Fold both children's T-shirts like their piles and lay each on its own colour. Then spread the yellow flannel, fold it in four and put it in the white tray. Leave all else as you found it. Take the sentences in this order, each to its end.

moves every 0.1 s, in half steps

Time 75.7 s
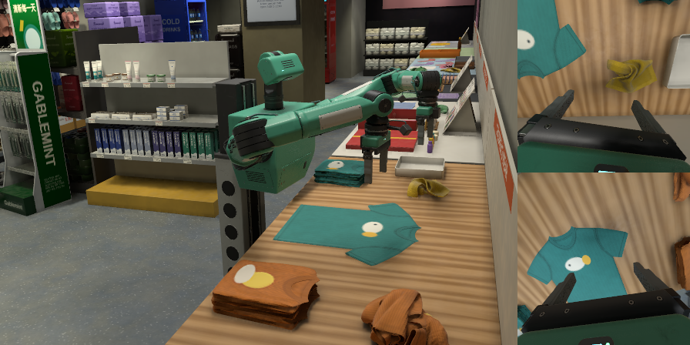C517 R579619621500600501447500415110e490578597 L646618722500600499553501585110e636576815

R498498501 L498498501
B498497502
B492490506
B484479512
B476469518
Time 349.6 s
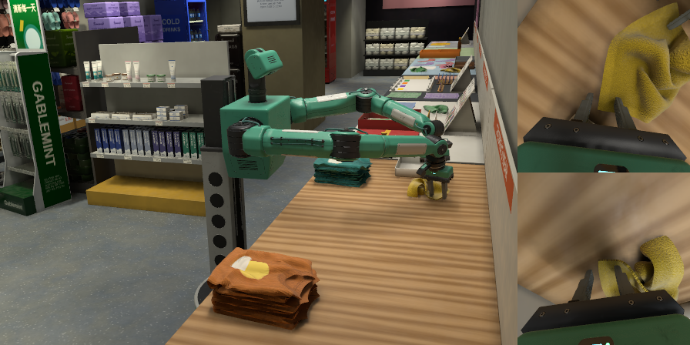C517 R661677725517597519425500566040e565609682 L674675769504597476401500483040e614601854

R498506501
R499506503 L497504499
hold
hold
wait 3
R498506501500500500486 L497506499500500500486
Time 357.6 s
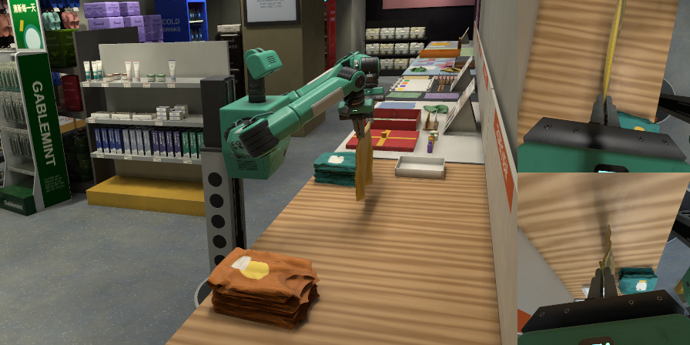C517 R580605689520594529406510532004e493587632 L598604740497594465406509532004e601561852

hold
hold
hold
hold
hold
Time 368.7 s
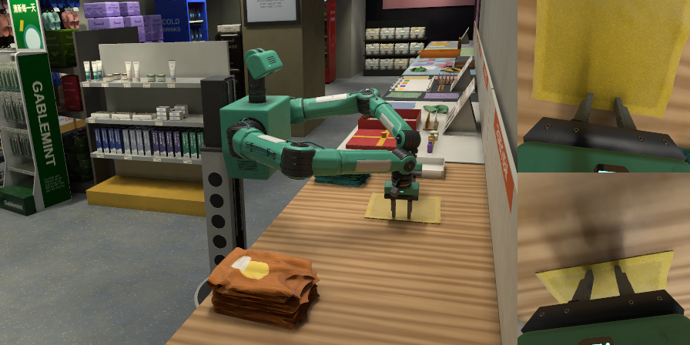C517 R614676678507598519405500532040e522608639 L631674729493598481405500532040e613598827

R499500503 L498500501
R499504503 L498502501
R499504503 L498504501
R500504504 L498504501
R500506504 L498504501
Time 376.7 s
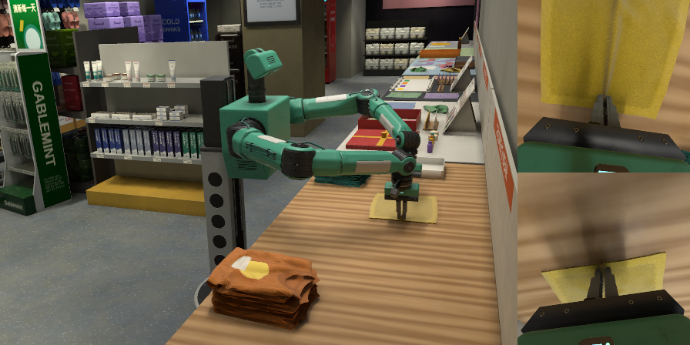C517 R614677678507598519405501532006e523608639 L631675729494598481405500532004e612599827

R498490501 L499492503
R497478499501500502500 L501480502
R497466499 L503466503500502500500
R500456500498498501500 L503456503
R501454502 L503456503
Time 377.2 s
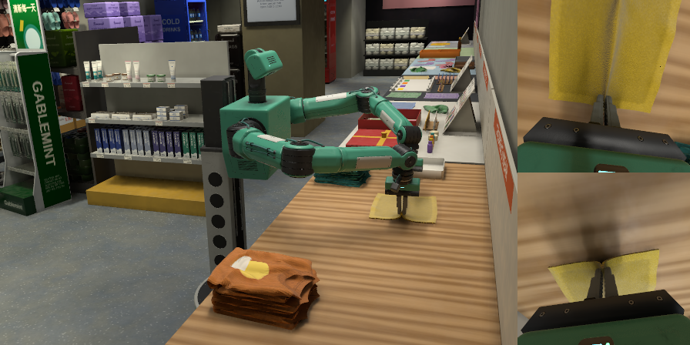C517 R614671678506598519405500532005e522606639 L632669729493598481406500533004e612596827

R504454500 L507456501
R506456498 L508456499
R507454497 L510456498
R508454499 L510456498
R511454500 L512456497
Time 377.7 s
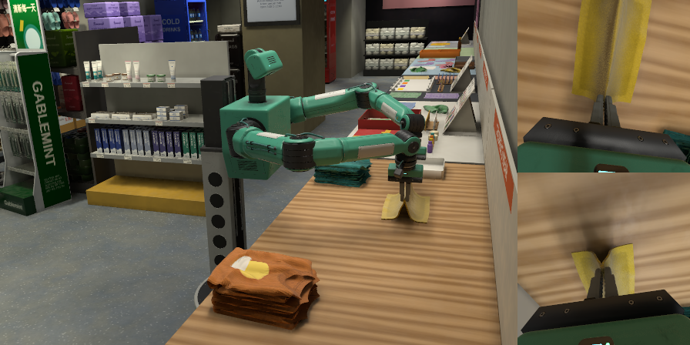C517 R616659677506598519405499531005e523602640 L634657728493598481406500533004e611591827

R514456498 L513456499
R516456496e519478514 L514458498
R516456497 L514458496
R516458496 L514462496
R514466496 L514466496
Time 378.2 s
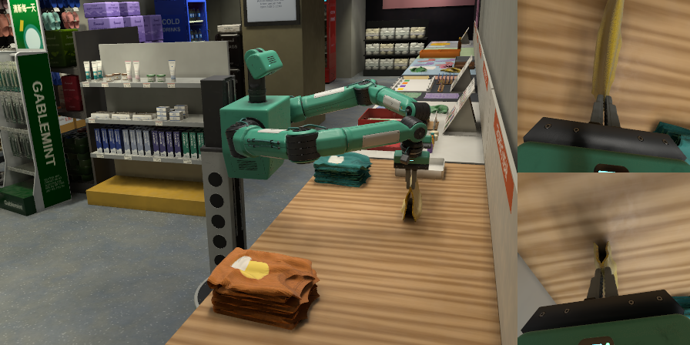C517 R620648675506598519405499531005e527596643 L638647727493598481406500533004e610587824

R511474500 L513474499
R507482501 L507482501
R504490500 L501490502
hold
hold
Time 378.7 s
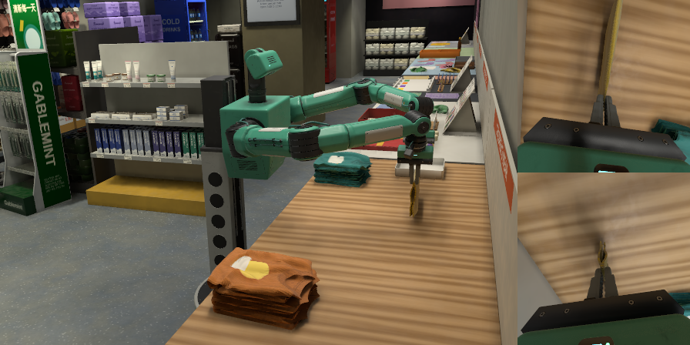C517 R623644674506598519405499532005e528595644 L640643726493598481406500533004e609586823

R497498503
hold
L499498503
hold
hold
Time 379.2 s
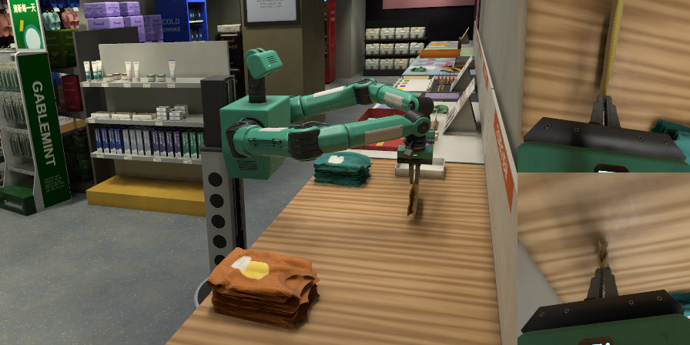C517 R623644675506598519405499531005e528595644 L640643726493598481406500533004e609586823

hold
hold
hold
hold
hold
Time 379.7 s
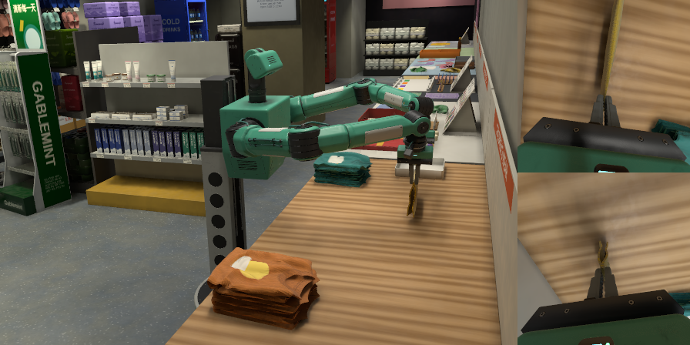C517 R623644675506598519405499531005e528595644 L640643726493598481406500533004e609586823

hold
hold
hold
hold
hold
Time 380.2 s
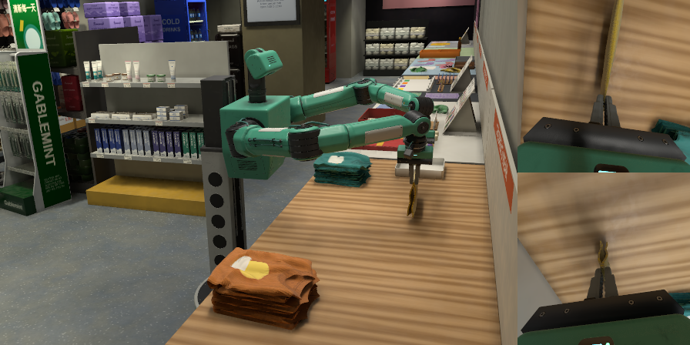C517 R623644675506598519405499531005e528595644 L640643726493598481406500533004e609586823

hold
hold
hold
hold
hold
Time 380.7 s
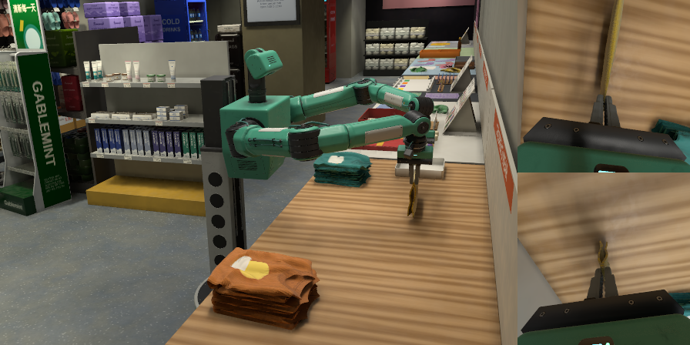C517 R623644675506598519405499531005e528595644 L640643726493598481406500533004e609586823

hold
R495500504499502498500 L495502504
R492504506498502496500 L492506506498498496500
R485510506498500494500 L485510506498498494500
R480514509497500493500 L480512509497500493500
R474518511498500490500 L474518511497500488500e502492521
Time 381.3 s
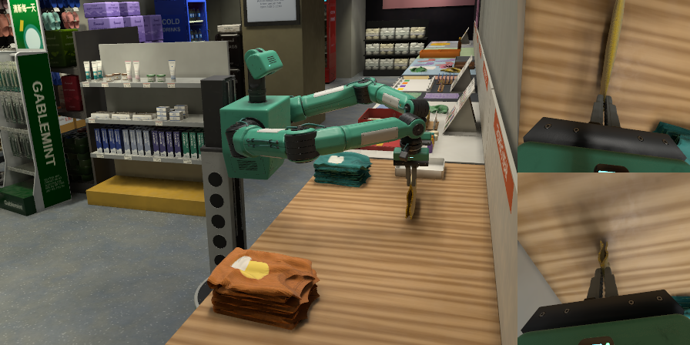C517 R621646675509598518405503532005e525596642 L638645726496598480405502532004e610586826

R471520512497500488500 L471522512496500486500e501488523
R469522513496500486500 L469524513495500487500e502492525
R467524514495500487500 L469526513495500487500
R466524512495500487500 L469524513495500487500
R466524512496500486500 L468522511495500487500
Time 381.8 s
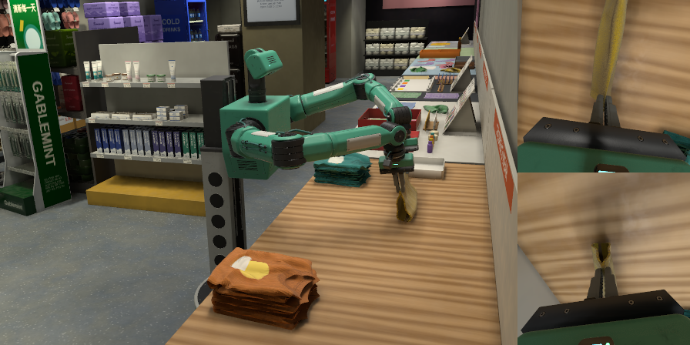C517 R612653679521597513407516532005e514599636 L630652729509597476407516532004e610582833

R466526512496500486500 L466524512497500488500
R469526513496500486500 L467524514496500486500
R469524513497500488500 L469526513496500486500
R469524513495500489500 L469524513495500487500
R468526511495500487500 L468526511495500487500
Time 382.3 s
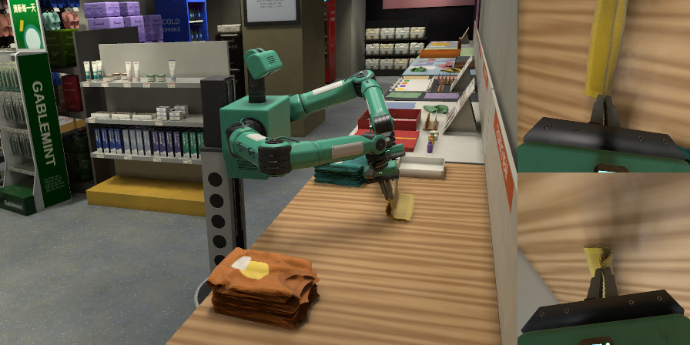C517 R604660682533594510409528531005e504603632 L621659732520594472409529531004e609580836

R468528511495500487500e470510491 L468526511495500487500
R470526511496500486500e473508494 L468526511496500486500
R471526512496500486500 L471526512496500486500e495492489
R471526512495500487500 L471526512496500486500
R472524512495500489500 L472524512495500487500
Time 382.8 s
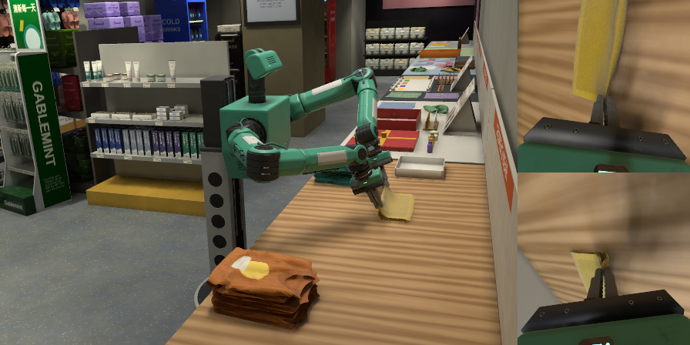C517 R595668684544589506414541530005e495606629 L613667735531590469414541529004e608577835

R476522510498500490500 L476522510495500489500
R480518509499500492500 L482520510499500492500
R485514506498500494500 L485514506499500494500
R491508504498500494500 L489508505498500494500
R495502504
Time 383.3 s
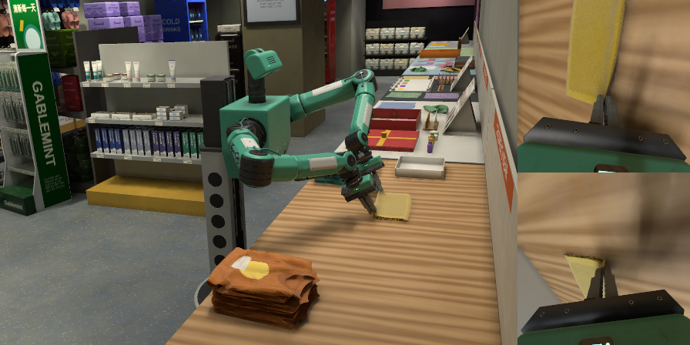C517 R591673686551586504417548529005e490610628 L608672737538586466417548528004e609579833

R497500503 L497500503
hold
hold
R498498501500500500525 L498498501500500500526
hold
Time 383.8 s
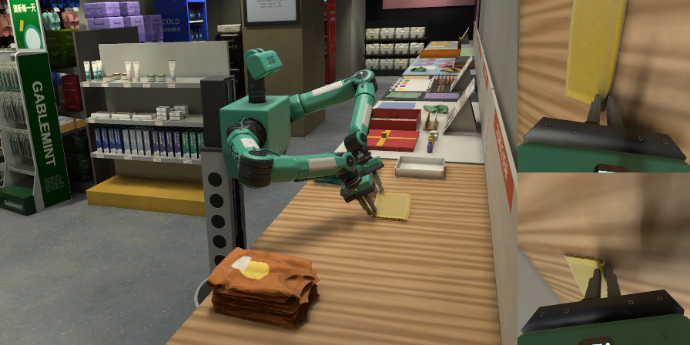C517 R591673686551586504417548529021e490610628 L608672737538586466417548528022e609579833

hold
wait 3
R499496503 L499496503
R497494503 L494490507
R493492505 L489480511
R489488505 L483470516e494476511
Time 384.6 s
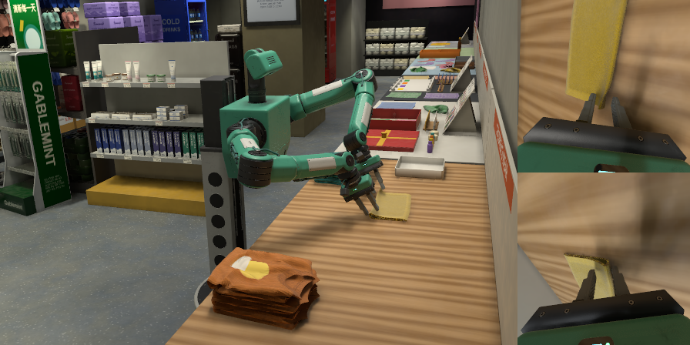C517 R590673686551586504417548529030e489610628 L607670738538586466417548528030e609578834

R486484504 L479464518e491470515
R484480504 L482464514503504501500
R482478503 L491466508505510502500
R483474501 L496468502510516502500
R484472498 L498472496512524503500
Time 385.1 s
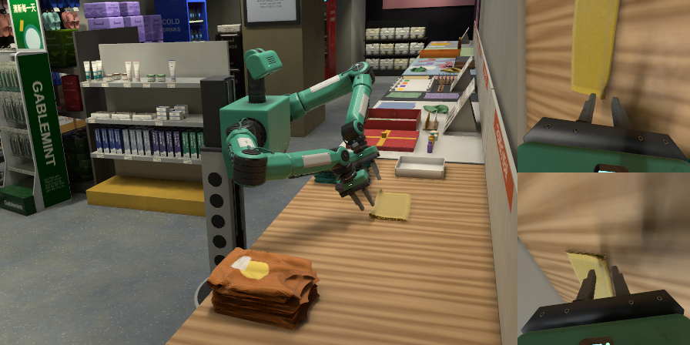C517 R586668686551586504417548529030e485608628 L604661740535588467419546536030e606571838

R488470497502500504500 L501474491514528503500
R492470492503500507500 L503474488517530504500
R496472486506498508500 L502476484517530504500
R497472484507498510500 L503478481517528504500
R496470480507498512500 L502482480517528504500e499502472
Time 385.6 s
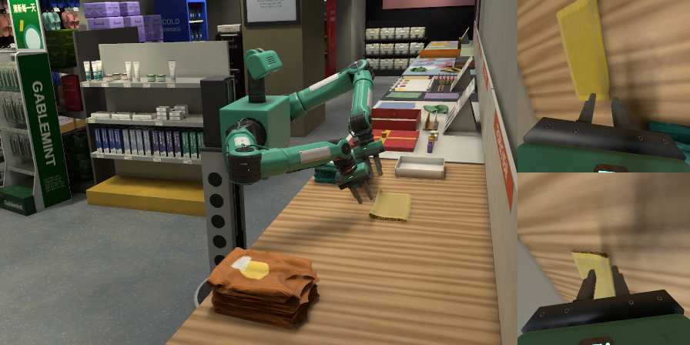C517 R584660683546589508414542530030e482606628 L605655736524593473431536563030e605569836

R495472478507498512500 L503484477517530504500
R496472476508500509500 L503488477516530502500
R497472473508500509500 L506490478516530502500
R497472473507498510500 L505492476514530503500
R497474473507498512500 L506496478514530503500
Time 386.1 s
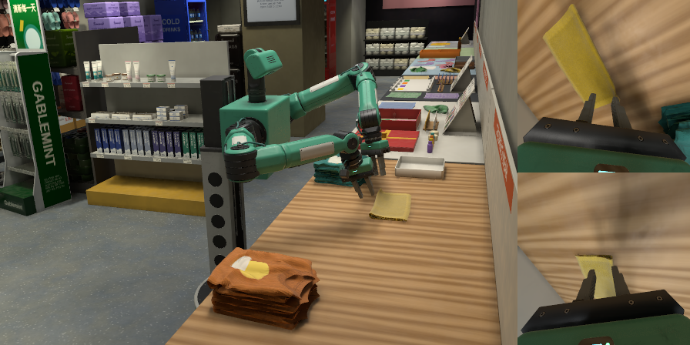C517 R584653676536592515410530531030e480605628 L606652729515597482450523584030e605571827

R500472474507498512500 L504498479512530503500
R500472474507498510500 L504498479510532502500
R501474476507500510500 L504500479508532503500
R501474478507500510500e512488502 L505502476508532503500
R504472479507500510500e519486503 L504504474507532501500
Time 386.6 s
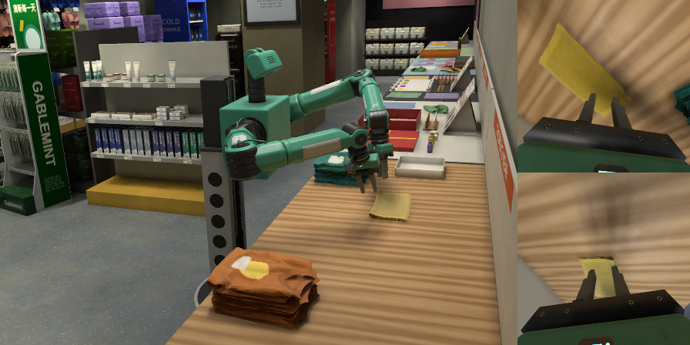C517 R584646668526594522407519532030e481603628 L607653722508599489477513597030e605577819

R506472478507500510500e516488502 L506506473507534501500
R507474480506500508500 L506508473508534503500
R508474479506500508500 L506508473508532503500
R511474480508500508500 L504510474505530502500
R512476482506498508500 L506512473505530502500
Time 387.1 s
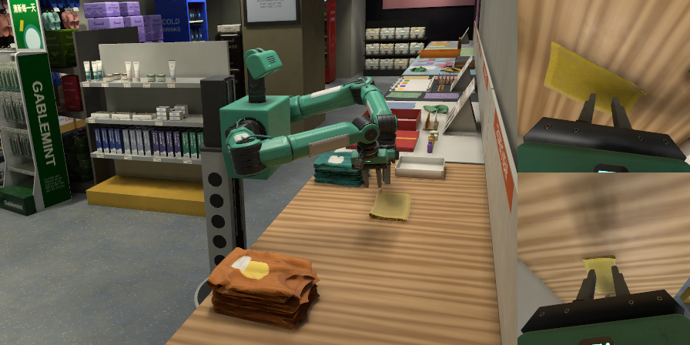C517 R586640662519594529406509533030e485600629 L609655714503600494507506600030e604584809

R512478482506500508500 L508512477507528501500
R511480485505500507500 L504512479505524502500
R508484488504500505500 L503510481503520503500
R505486491502500504500 L503508486503516501500
R504490494502500504500 L502506490502512499500
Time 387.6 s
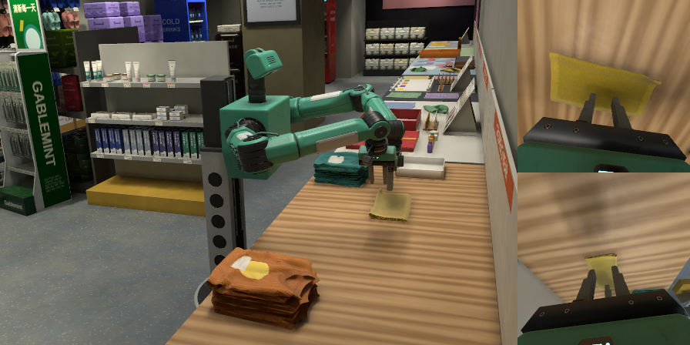C517 R589635657513593533405501533030e491598629 L611659708500600499528501596030e602590801

R503492497 L500504496502508499500
R503494501 L499502498
R501496502500500500500
L499498503500500500500
hold
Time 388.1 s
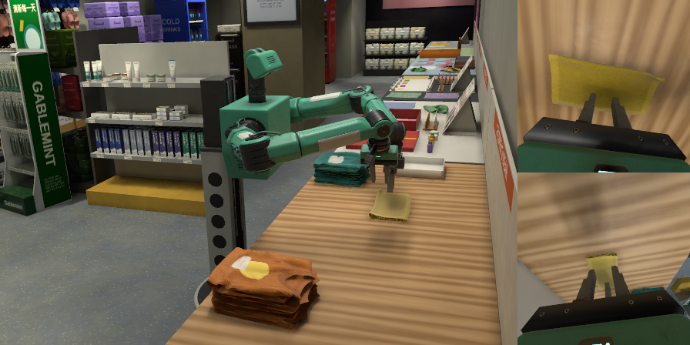C517 R590635656512593534405500532030e492598630 L611660707500600500532500595030e601591799

L499498503500500500516
L499504503
L499512503
L499522503
L499528503
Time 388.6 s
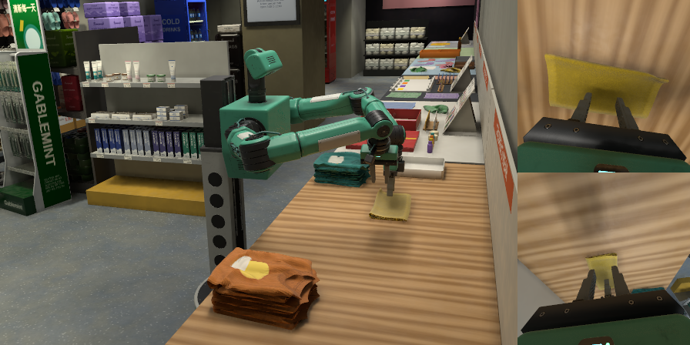C517 R590635656512593534405500532030e492598630 L611664707500600500532500595046e601593799

L499532503e499516492
L499532503
L499530503
L501530502
L502524504
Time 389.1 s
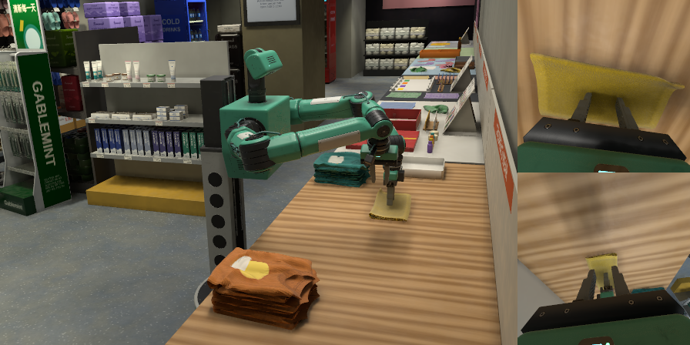C517 R590635656512593534405500532030e492598630 L612673707500600500532500595046e601597798

L500518504
L499508503
hold
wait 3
L499500503
L499502503
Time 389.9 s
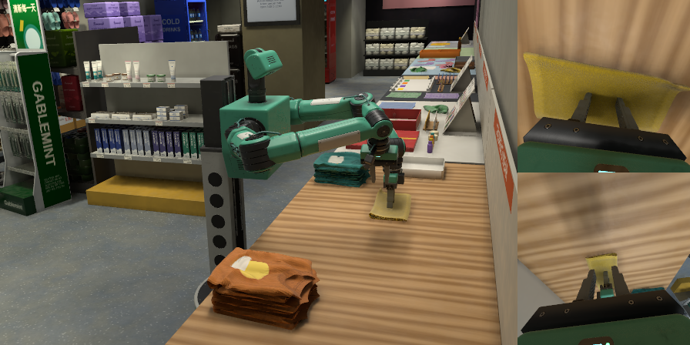C517 R590635656512593534405500532030e492598630 L612674707500600500532500595046e602598798

hold
L498502501
hold
L499502503
L499504503
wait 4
L499502503500500500490
hold
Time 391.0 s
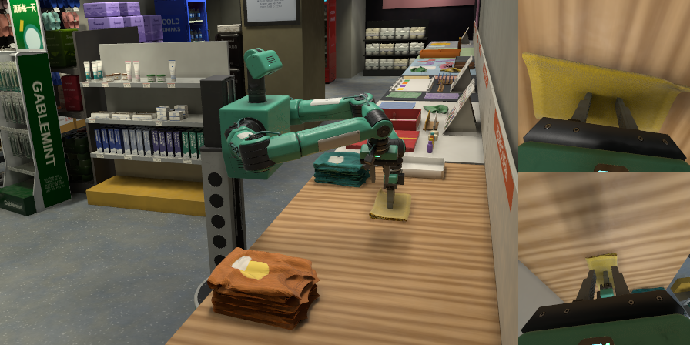C517 R590635656512593534405500532030e492598630 L612675707500600500532500595036e602599797

L499504503
L499504503500500500497
hold
hold
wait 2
L497504503500500500490
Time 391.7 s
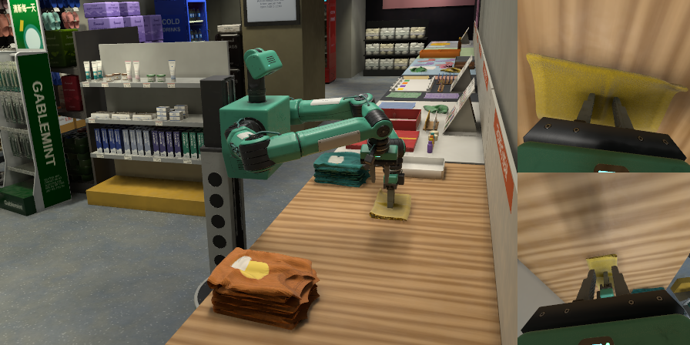C517 R590635656512593534405500532030e492598630 L612675707500600500532500595025e602599797

hold
hold
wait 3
L499502503500500500490
hold
L497504503500500500496
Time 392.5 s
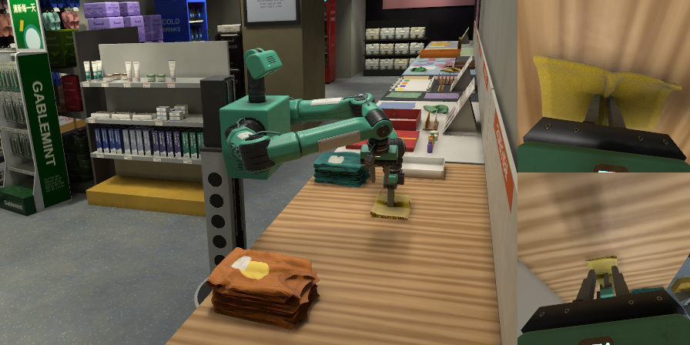C517 R590635656512593534405500532030e492598630 L612675707500600500532500595014e602599797

hold
hold
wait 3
L499504503500500500493
L499504503500500500493
L497504503500500500495
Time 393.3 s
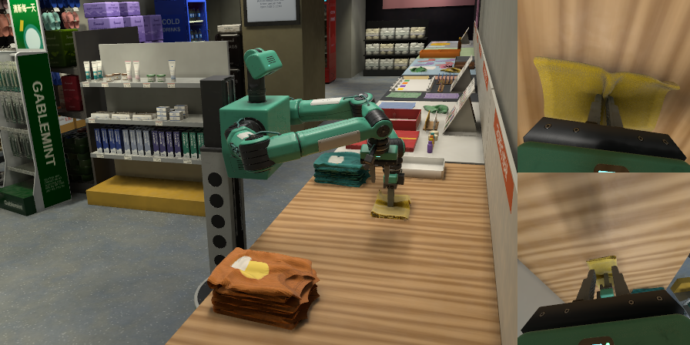C517 R590635656512593534405500532030e492598630 L612675707500600500532500595010e602599798

L497504503501500502495
L499504503501500502495
hold
hold
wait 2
L499494503
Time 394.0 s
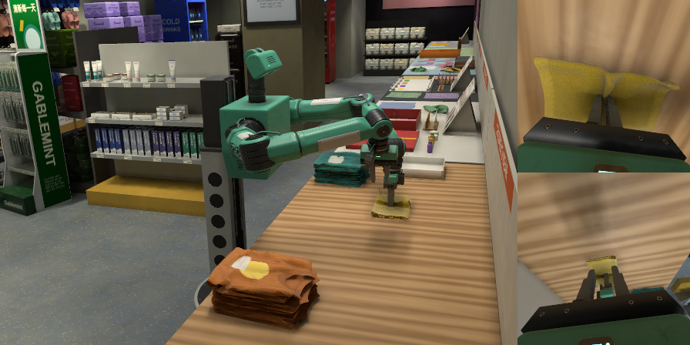C517 R590635656512593534405500532030e492598630 L612675707500600500532500595009e602599798

L499488503
L496480502
L496468500
L497458497501500497500
L496456495
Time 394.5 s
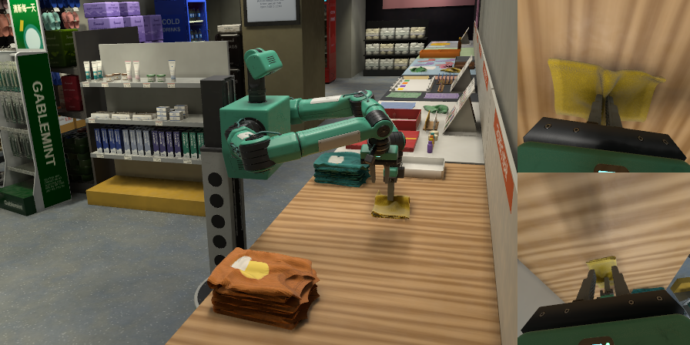C517 R590635656512593534405500532030e492598630 L611667706500600500532499595008e601595797

L495454493
L495454493
L494456492
L493454488
L494454485
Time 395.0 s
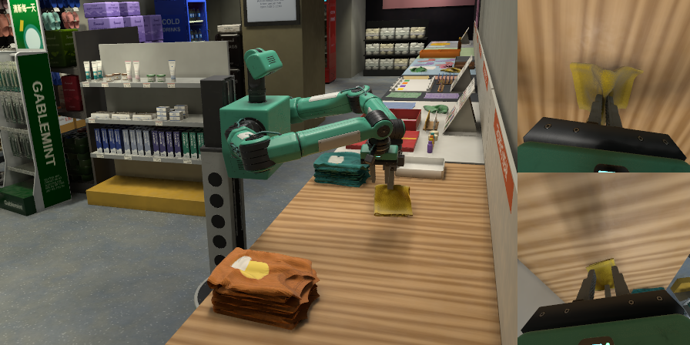C517 R590635656512593534405500532030e492598630 L610655703500600500532499595008e599590795

L495458487
L494456485
L491456484
L491460484
L492466486
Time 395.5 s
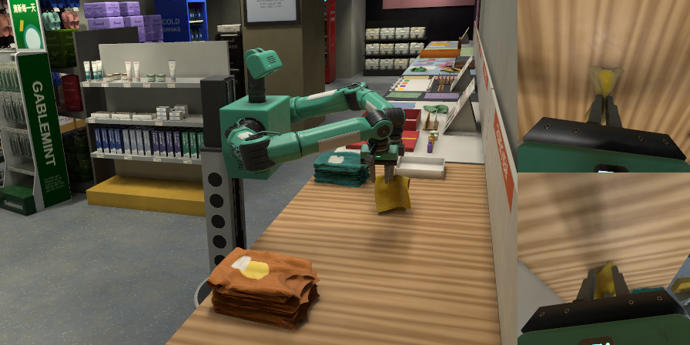C517 R590635656512593534405500532030e492598630 L609645699500600501532499595008e595586791

L493474490
L498482494
L497490499
hold
hold
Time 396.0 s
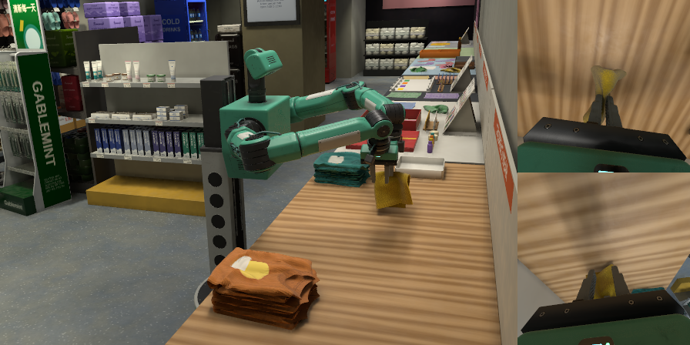C517 R590635656512593534405500532030e492598630 L608641696501600500532499595008e593585789

hold
hold
hold
hold
hold
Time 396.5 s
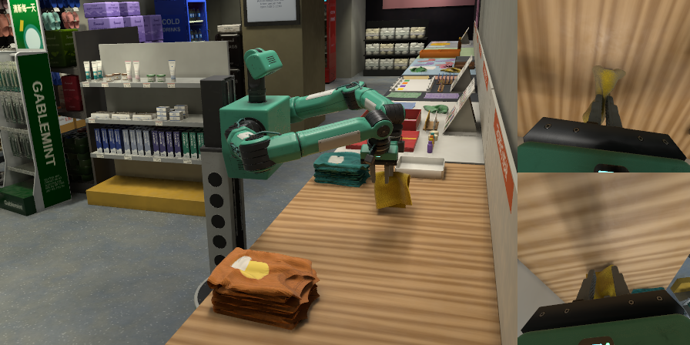C517 R590635656512593534405500532030e492598630 L608642696501600501532499595008e593585789

hold
hold
hold
hold
hold
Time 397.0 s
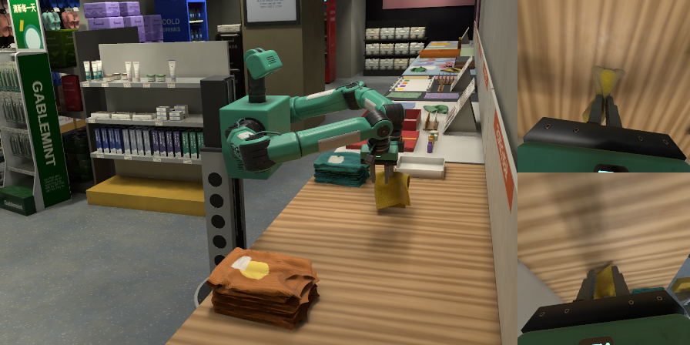C517 R590635656512593534405500532030e492598630 L608642696501600501532499595008e593585789

hold
hold
hold
hold
hold
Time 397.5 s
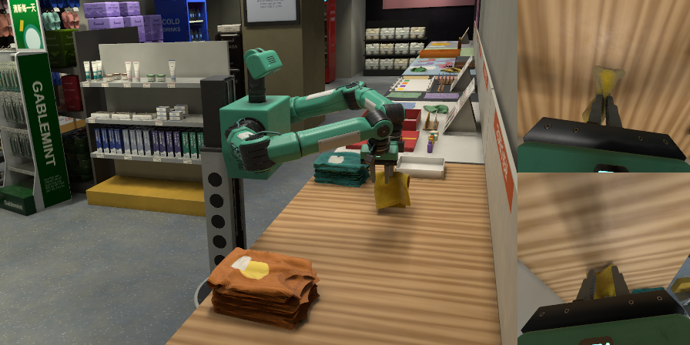C517 R590635656512593534405500532030e492598630 L608642696501600501532499595008e593585789

hold
hold
hold
hold
hold
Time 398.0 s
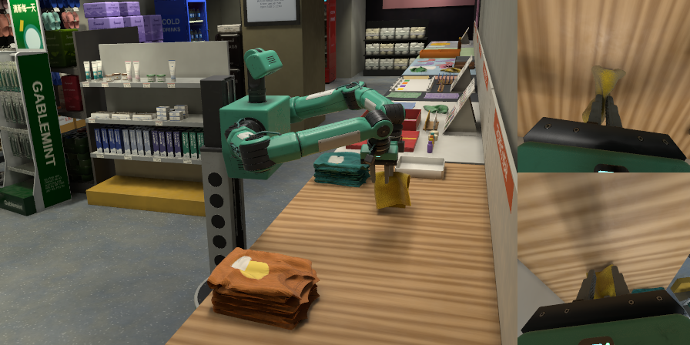C517 R590635656512593534405500532030e492598630 L608642696501600501532499595008e593585789

hold
hold
hold
hold
hold
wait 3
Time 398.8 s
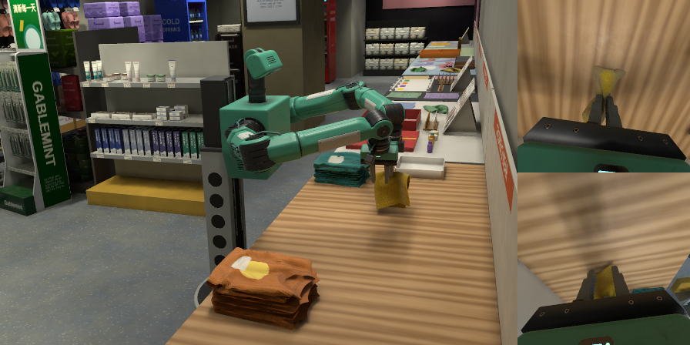C517 R590635656512593534405500532030e492598630 L608642696501600501532499595008e593585789

L499498503498500501500
L499498503494500502500
L499500503493500503500
L500500504491500504500
L500500504488500503500
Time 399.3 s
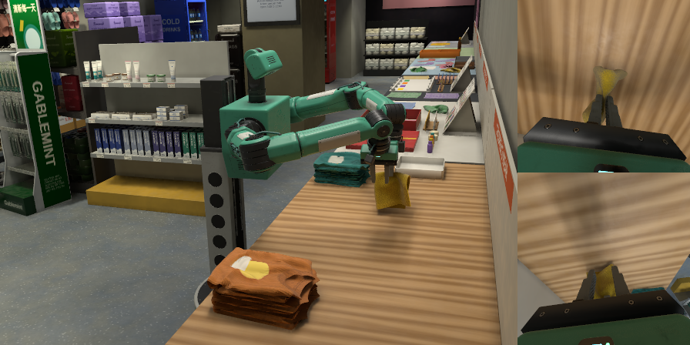C517 R590635656512593534405500532030e492598630 L608642697498600495532506595008e595585791

L500500504486500504500
L500502504485500506500
L502504504483500507500
L504506505481500506500e521510534
L503506507479500507500
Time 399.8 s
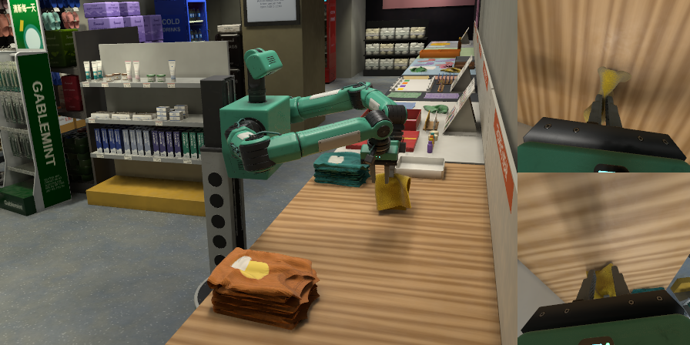C517 R590635656512593534405500532030e492598630 L609644697493598480532521592008e600587800

L503506507479500507500
L506510508481500506500
L506510508481500506500
L504510509482500508500
L507510510482500508500
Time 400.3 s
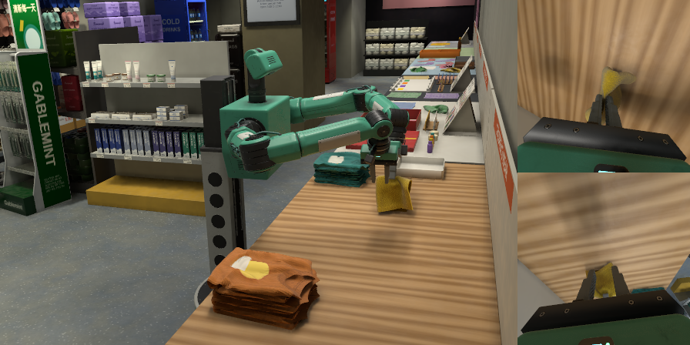C517 R590635656512593534405500532030e492598630 L611647699487592463530539587008e607592811

L509510516483500505500
L514512527486500504500
L520516537489500505500
L524518546491500504500
L524520553491500504500
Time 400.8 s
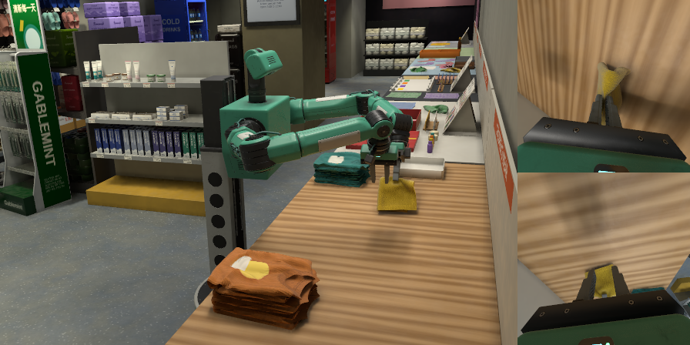C517 R590635656512593534405500532030e492598630 L616651707484587453528550582007e612599824

L520522552493500503500
L518522547493500503500
L514524544494500501500
L512528543494500501500
L512530543
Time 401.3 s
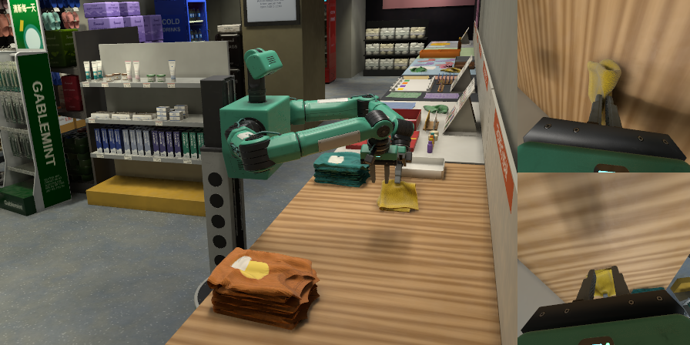C517 R590635656512593534405500532030e492598630 L621659719482584448527555579007e615606839

L511532541496502502500e502520536
L509532537496502502500e502520530
L510532535496500502500
L509530531
L507526527
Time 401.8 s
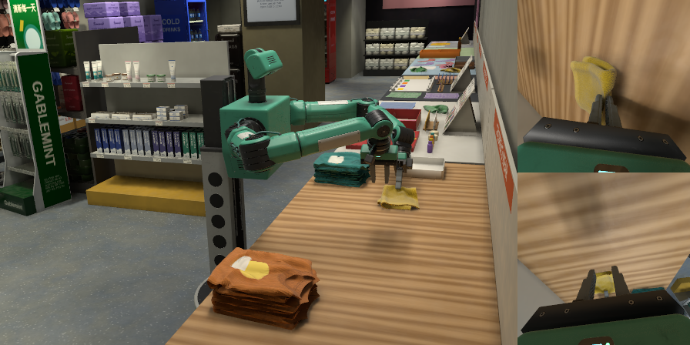C517 R590635656512593534405500532030e492598630 L624667728481582446527557578007e615612848

L505522522
L503518518
L501514513
L501510508
L501504506
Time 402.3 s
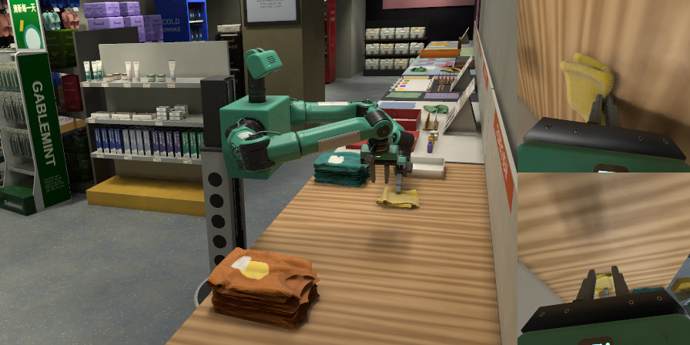C517 R590635656512593534405500532030e492598630 L625672731481582446527557578007e615615851

hold
hold
hold
hold
hold
L498498501
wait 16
L498498501500500500522
L499496503
